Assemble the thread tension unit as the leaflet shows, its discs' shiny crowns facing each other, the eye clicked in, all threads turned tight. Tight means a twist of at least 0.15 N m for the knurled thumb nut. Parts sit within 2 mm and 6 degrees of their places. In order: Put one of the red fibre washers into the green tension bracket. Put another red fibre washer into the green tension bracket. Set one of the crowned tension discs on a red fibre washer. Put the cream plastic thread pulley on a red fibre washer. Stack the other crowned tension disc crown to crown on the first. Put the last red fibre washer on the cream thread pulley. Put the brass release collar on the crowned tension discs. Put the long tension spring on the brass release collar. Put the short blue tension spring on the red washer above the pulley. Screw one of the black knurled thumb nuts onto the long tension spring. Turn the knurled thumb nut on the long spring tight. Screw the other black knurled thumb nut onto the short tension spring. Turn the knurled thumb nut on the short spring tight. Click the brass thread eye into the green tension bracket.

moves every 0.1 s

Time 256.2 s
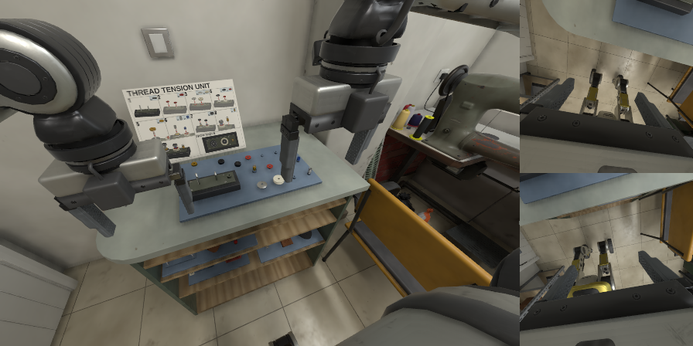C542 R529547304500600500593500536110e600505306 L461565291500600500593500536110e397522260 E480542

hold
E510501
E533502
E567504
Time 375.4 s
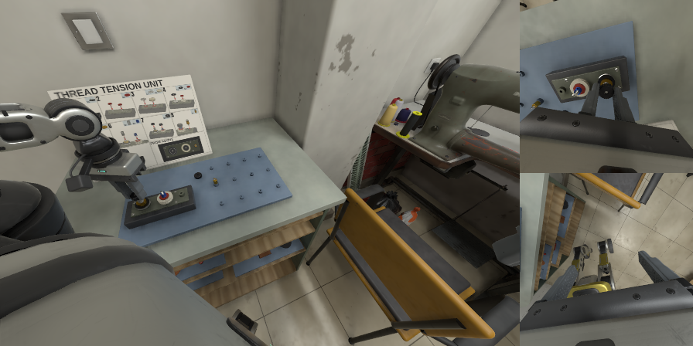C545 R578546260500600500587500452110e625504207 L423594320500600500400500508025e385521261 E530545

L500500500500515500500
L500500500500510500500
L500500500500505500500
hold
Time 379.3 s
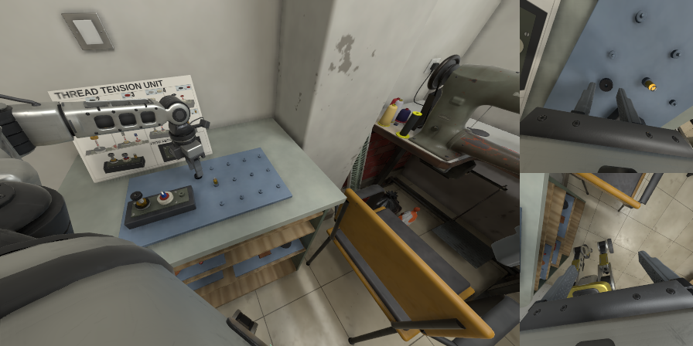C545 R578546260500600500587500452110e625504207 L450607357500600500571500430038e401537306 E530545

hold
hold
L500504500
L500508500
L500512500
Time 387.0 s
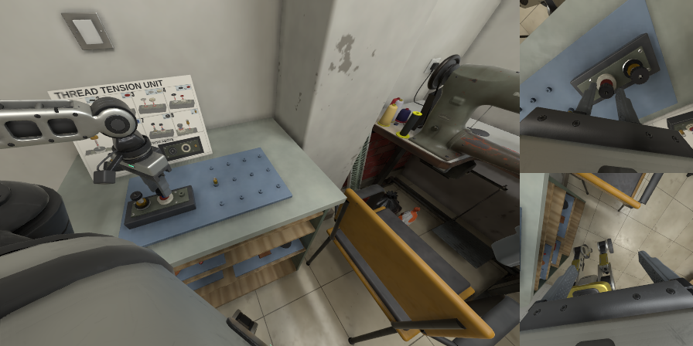C545 R578546260500600500587500452110e625504207 L437596326500600500408500539035e387524276 E530545

L500500500500497500500
L500500500500481500500
L500500500500464500500
L500500500500451500500e500502500
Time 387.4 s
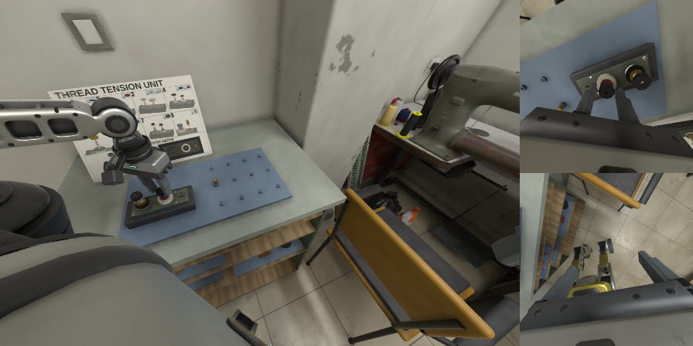C545 R578546260500600500587500452110e625504207 L437596326500600500401500512035e387523277 E530545

L500500500500443500500
L500500500500440500500
L500500500500440500500e500502500
L500500500500440500500
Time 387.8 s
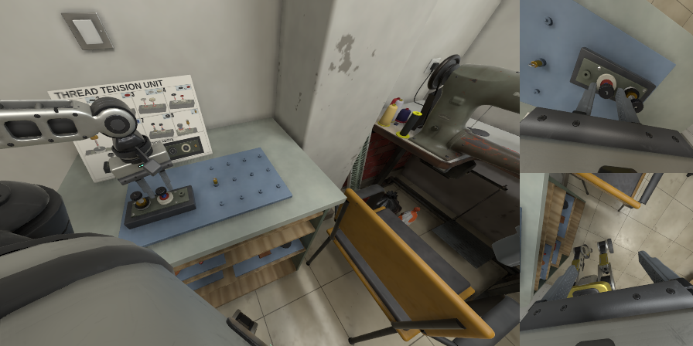C545 R578546260500600500587500452110e625504207 L437596326500600500426500432035e387524276 E530545

L500500500500440500500
L500500500499440500500
L500500500500440500500e500502500
L500500500500440500500
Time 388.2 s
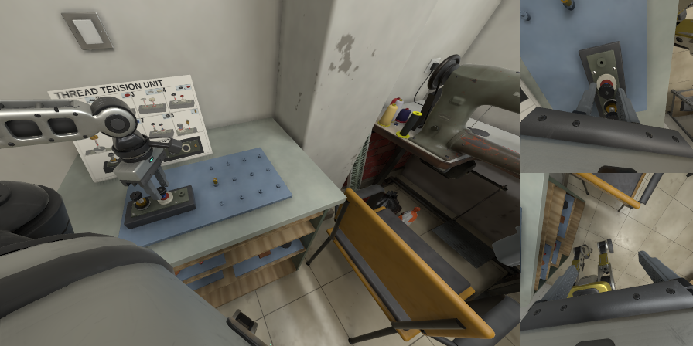C545 R578546260500600500587500452110e625504207 L437596326500600500507500400035e387524276 E530545

L500500500500440500500
L500500500499440500500
L500500500500440500500e500502500
L500500500500440500500
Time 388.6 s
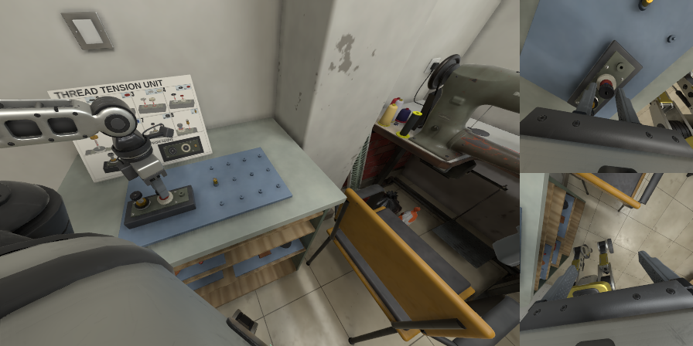C545 R578546260500600500587500452110e625504207 L437596326500600500582500443035e387524276 E530545

L500500500500440500500
L500500500500439500500
L500500500500439500500e500503500
L500500500500440500500
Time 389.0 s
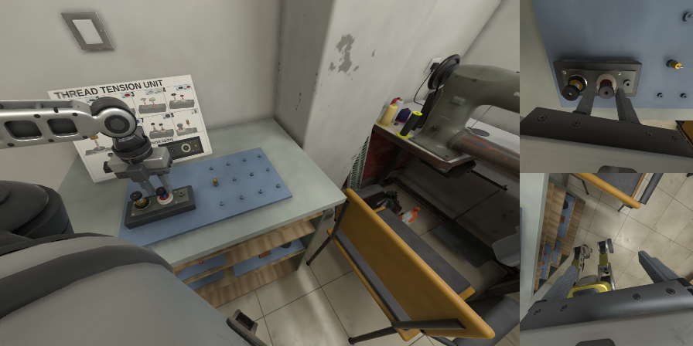C545 R578546260500600500587500452110e625504207 L437596326500600500596500529035e387524276 E530545

L500500500500440500500
L500500500500440500500
L500500500500440500500e500502500
L500500500500440500500
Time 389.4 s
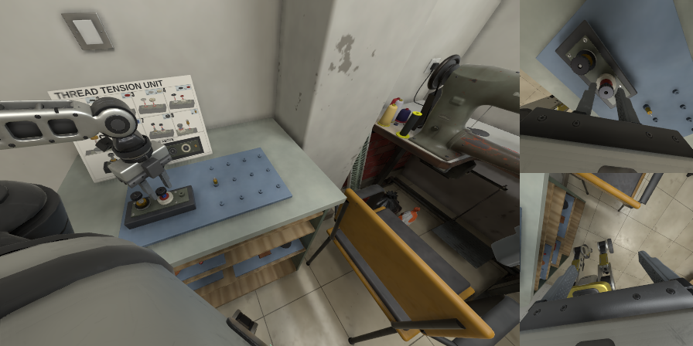C545 R578546260500600500587500452110e625504207 L437596326500600500537500593035e387524276 E530545

L500500500500443500500
L500500500500458500500
L500500500500475500484
L500500500500489500500
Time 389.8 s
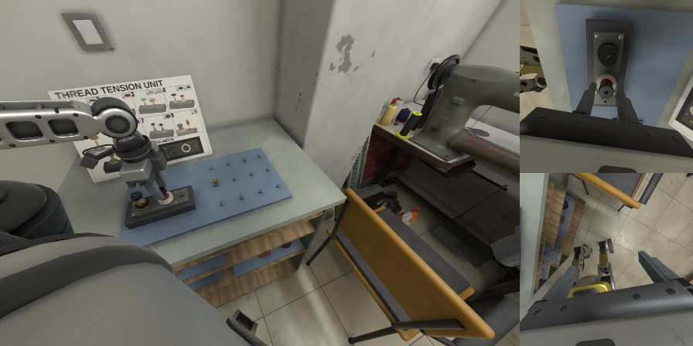C545 R578546260500600500587500452110e625504207 L437596326500600500475500597031e387524276 E530545

hold
hold
hold
L500500500500500500493
L500500500500500500504
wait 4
L500500500500518500500
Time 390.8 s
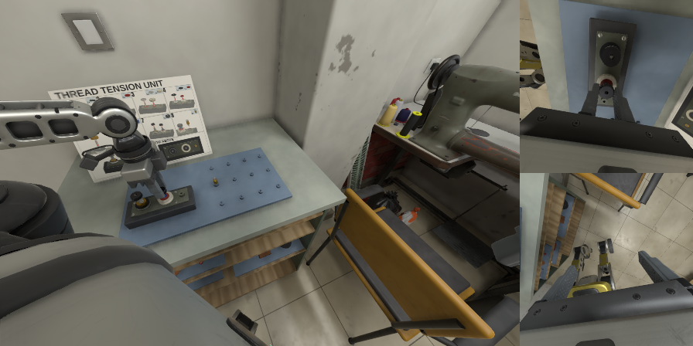C545 R578546260500600500587500452110e625504207 L437596326500600500476500597025e387524276 E530545

L500500500500538500500e499503499
L500500500500551500500
L500500500500557500500
L500500500500559500500
